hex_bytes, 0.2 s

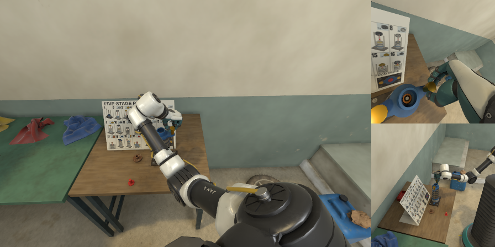R -67 514 562, -1 100 0, 74 0 67, 19, tips 13 29 124, 24 62 125, 6 63 125, -10 43 56, -22 42 51. Base. Head -42 41. Camera 756, 0 65 76, 100 0 0

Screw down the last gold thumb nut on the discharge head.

80C8057FF80A7F65F6F0D7BA70B84E81588782780287C82D800800800800800800800800800800800
